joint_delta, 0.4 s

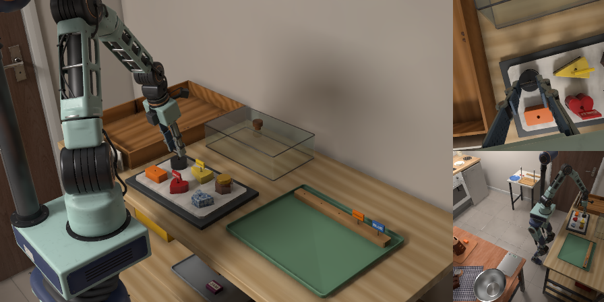R joints -58 28 -25 117 11 24 24, 442 272 93, 26 5 -97, 7 -100 -3, 35. Torso joints 396. Base. Camera -410 -1037 947, 55 68 -49, 76 -65 -5

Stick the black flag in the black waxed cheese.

R501504502500502498500494 B500500500
